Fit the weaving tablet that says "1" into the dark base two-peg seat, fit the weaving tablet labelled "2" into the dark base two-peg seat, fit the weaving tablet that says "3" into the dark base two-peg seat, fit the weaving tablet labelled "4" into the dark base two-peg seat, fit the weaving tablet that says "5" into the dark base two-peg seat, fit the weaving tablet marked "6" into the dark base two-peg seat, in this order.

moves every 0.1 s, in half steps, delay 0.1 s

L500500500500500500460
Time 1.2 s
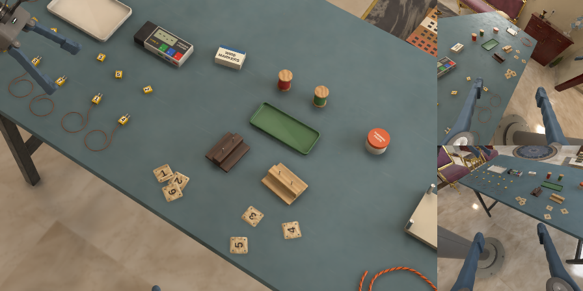C561 R458830353497567574599494509124e429844252 L422830479574557465476474406124e303837495

L514508493504506501460
L535520479507514504460
L559534466513522507500
L575546455517528508460
L582552450521532509460e586434564
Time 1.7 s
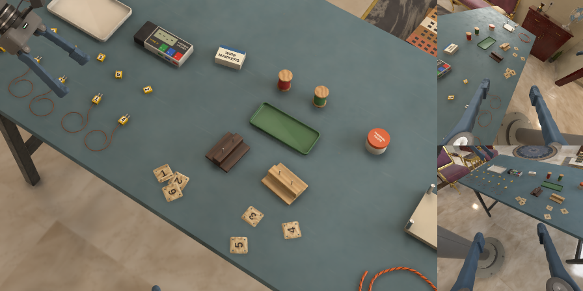C561 R458830353497567574599494509124e430844252 L428833475570560462470477407085e307833499

L582558454521532509463e604462549
L579558456521532509500e623504527
L582562452521534509500e634524513
L590570446525538509500
L596578443526540512500
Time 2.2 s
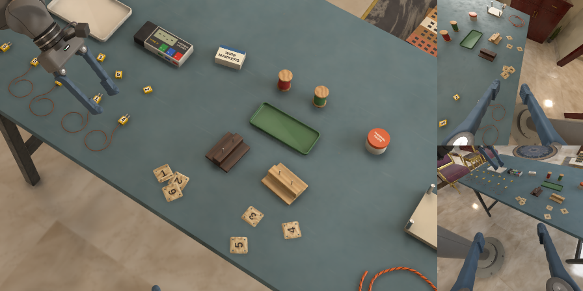C561 R458830353497567574599494509124e430844252 L444845466557570457450487414047e327828507

L599588442528542512500
L596594445528544512500
L589602448528544512500
L580610454528544512500
L566618459528542512500
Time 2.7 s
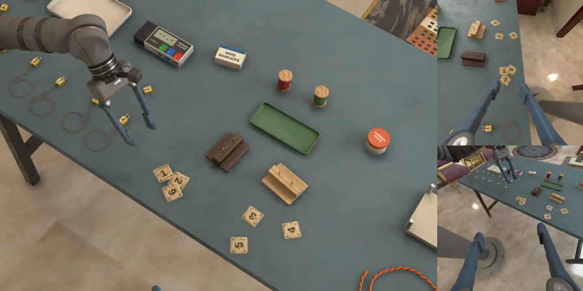C561 R458830353497567574599494509124e430844252 L463863455537582456428496431047e358832504

L552616470527538510500
L533606481523532509500
L518580492517524506500
L507550495
hold
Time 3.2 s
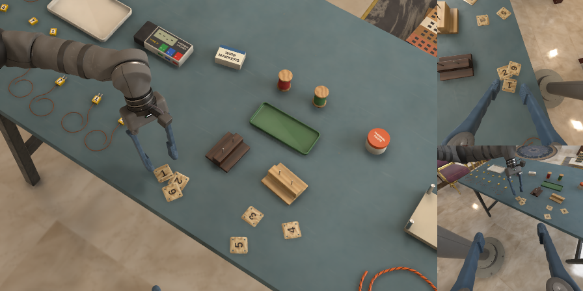C561 R458830353497567574599494509124e430844252 L472883450521590462413499450047e377833497

L500508500
hold
L500500500500500500500
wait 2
L500514498513502507500e521498490
L499528496526504514500
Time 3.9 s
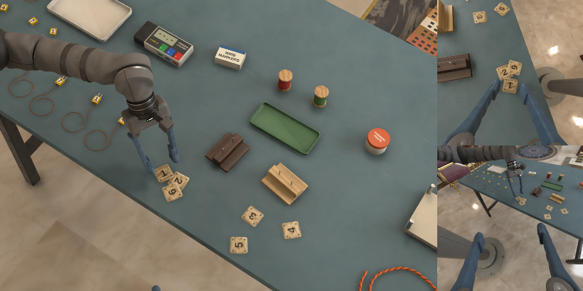C561 R458830353497567574599494509124e429844252 L472885450520591463413500451047e378833496

L499538494537506520500
L499540494540506521500
L500540498531504517500
L500540500
L500530502
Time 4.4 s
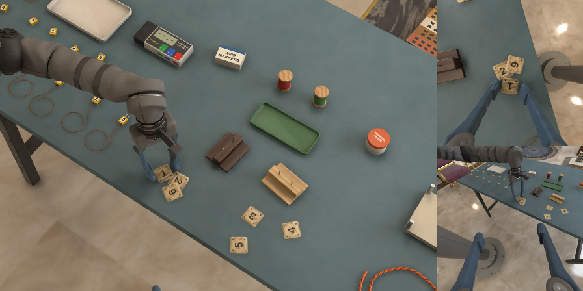C561 R458830353497567574599494509124e430844252 L472893449508598483411500454047e388830492

hold
hold
L498514500500500500500
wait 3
L498514500500500500490
L498514500500500500490
L498514500500500500490
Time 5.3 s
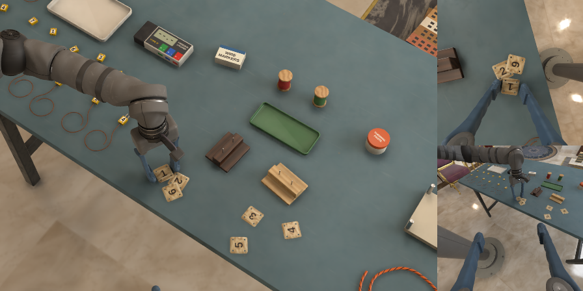C561 R458830353497567574599494509124e429844252 L472894449507599486411500454046e390830491

hold
L500514500498500500490
L500514500498500500490
L500514500498500500490
hold
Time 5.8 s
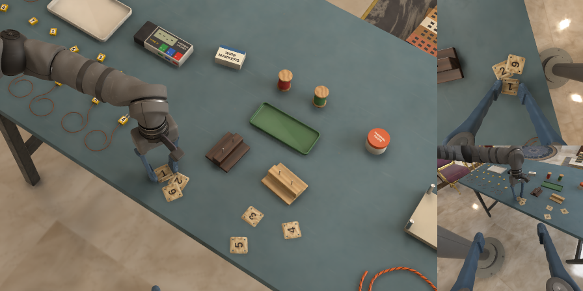C561 R458830353497567574599494509124e430844252 L472894449507599486411500454036e390830491

hold
L498514500
hold
L498514500500500500504
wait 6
L498494500498494500500
L500472500496488499500
L506448501493474496500
L514428503491462496500
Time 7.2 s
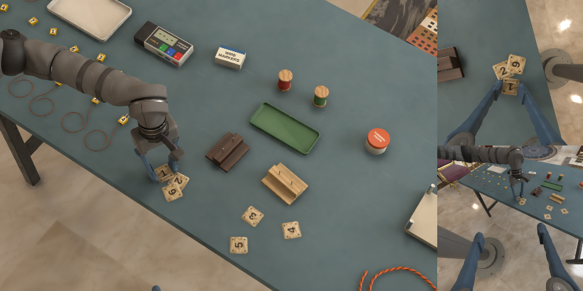C561 R458830353497567574599494509124e429844252 L472893449508599485412500452035e390830491

L525426507491454496500
L536430512493450496500e508492500
L550440517493448496500
L563452522495448497500e527486488
L570466526497446497500e536476483
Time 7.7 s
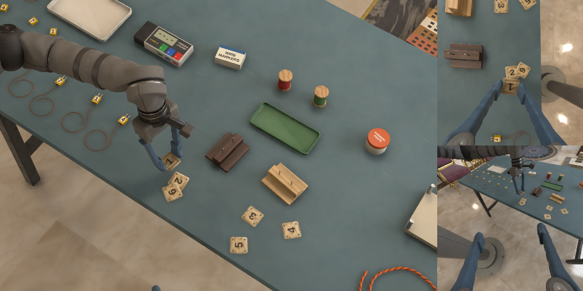C561 R458830353497567574599494509124e429844252 L477880451515597483430499429035e390827492

L576476527500446498500e544472479
L576486529502446500500e551466474
L578494529502448502500e556464467
L578498529503448505500e562456460
L578504529503448507500e566458449
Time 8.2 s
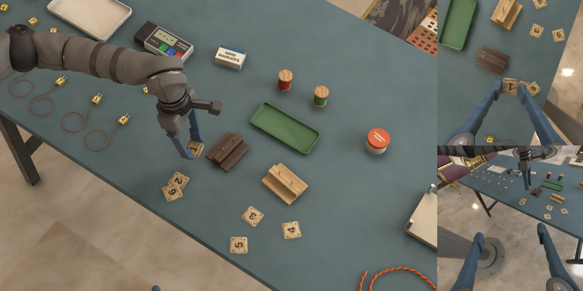C561 R458830353497567574599494509124e430844252 L491875456520597489460498408035e399822487

L576508529504448509500e573458438
L574512528504450511500e575456426
L564520524502452511500
L551526519502458511500
L530526513503470507500
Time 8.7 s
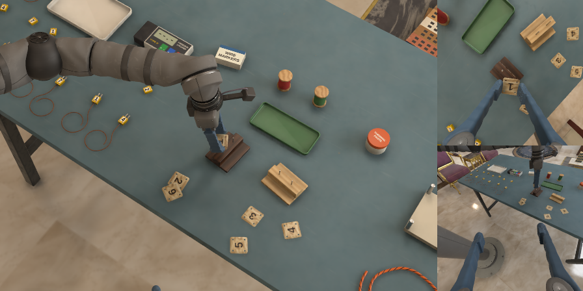C561 R458830353497567574599494509124e430844252 L506877461516599496494497400035e413813475

L515520507
L505512503
hold
hold
L500502498
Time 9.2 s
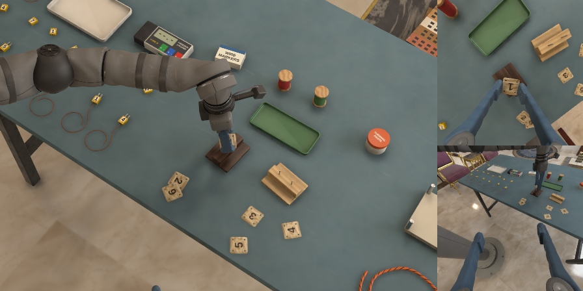C561 R458830353497567574599494509124e430844252 L510880463513599499508498400035e418812467

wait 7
L500502500
L500506502498502500500
L500510502
L500512502
L502512500
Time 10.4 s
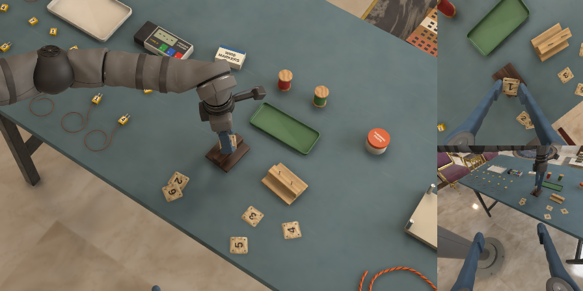C561 R458830353497567574599494509124e429844252 L510881463513599499507498400035e418812467

L502512500
L500514500
L500514500
L500514500
L500512500
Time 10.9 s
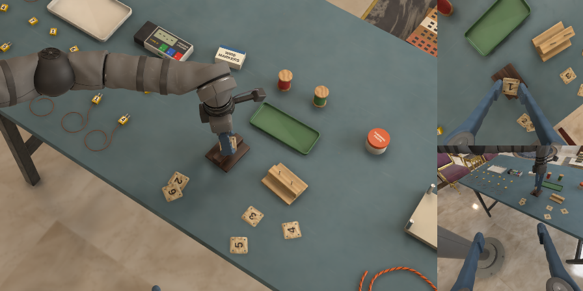C561 R458830353497567574599494509124e429844252 L510884463513599498507498400035e418814466

L500512500
L500512500
L500510500
hold
hold
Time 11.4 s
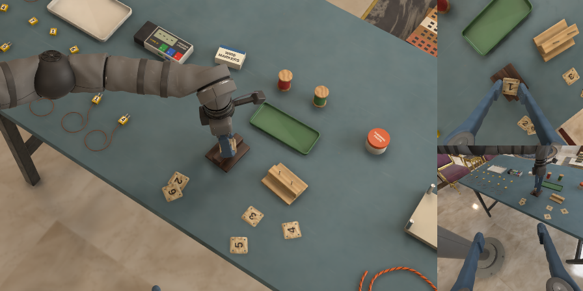C561 R458830353497567574599494509124e430844252 L510886463513599498507498400035e418815465

hold
L500500500500500500512
hold
hold
hold
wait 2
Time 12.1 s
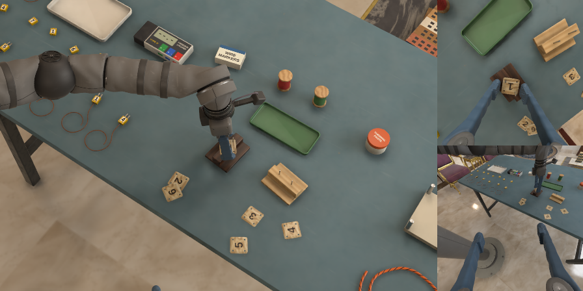C561 R458830353497567574599494509124e429844252 L510887463513599498507498400047e418815465

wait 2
L500474500500498498500
L497450497501498494500
L485436486503492486500
L467444472505488479500e437502593
L448456458506484473500e423508600
L425468441507480469500e417502601
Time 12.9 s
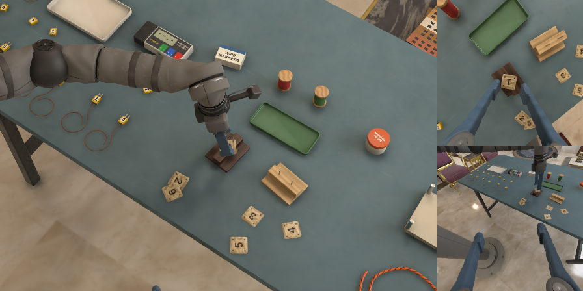C561 R458830353497567574599494509124e429844252 L509878461519598501510499400047e414814474

L406478422507478467500e419494589
L391492411506476471500e436482570
L387506408505474477500e461468549
L389526410501474486500e487460524
L401544421499474494500e507458506
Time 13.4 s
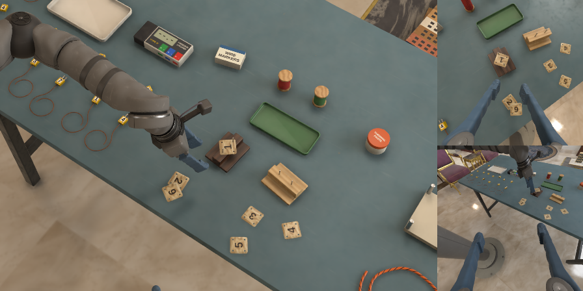C561 R458830353497567575599495509124e429844252 L491874448539591511525501403047e399812491

L425558441498478500500e518470492
L451562463498482502500e521484486
L475546482
L489526494
L497510497500498502500
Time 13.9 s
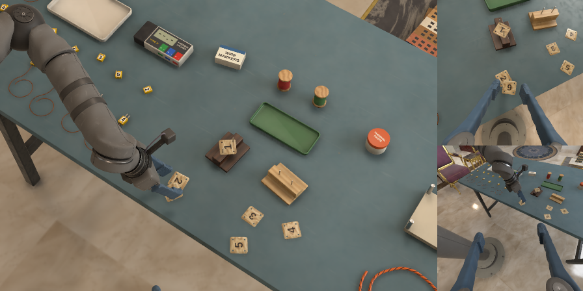C561 R458830353497567574599494509124e430844252 L477884436540590517538500408047e401807490

hold
hold
hold
hold
L500516500495500513500
L500530502488500526500
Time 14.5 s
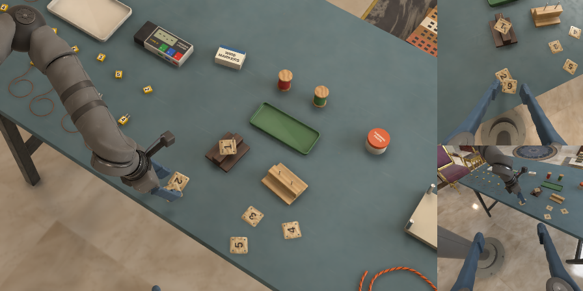C561 R458830353497567574599494509124e430844252 L477885436539590517539500408047e402807490

L500542500484500535500
L500546500484500537500
L500540500488500528500
L500534498
L498522500
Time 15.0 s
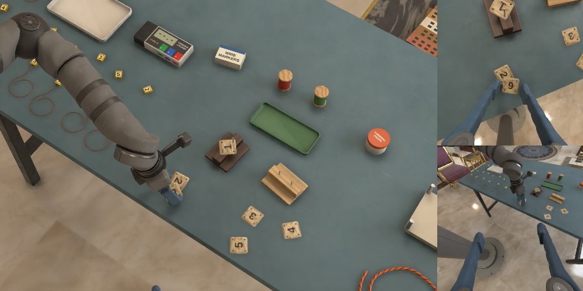C561 R458830353497567574599494509124e430844252 L477892436520598509539500408047e405810486

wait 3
L498510500500500500490
L498510500500500500490
L498510500500500500490
hold
hold
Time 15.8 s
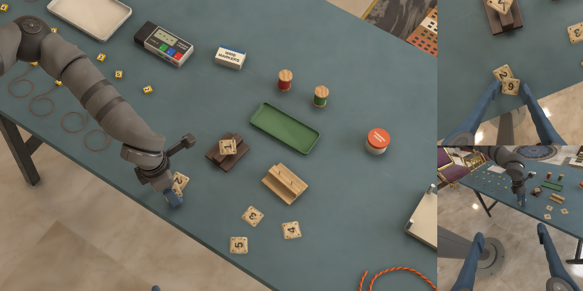C561 R458830353497567574599494509124e429844252 L477894436517598508540500408047e405811486

L500510500500500500491
hold
L500510500
hold
L500510500500500500493
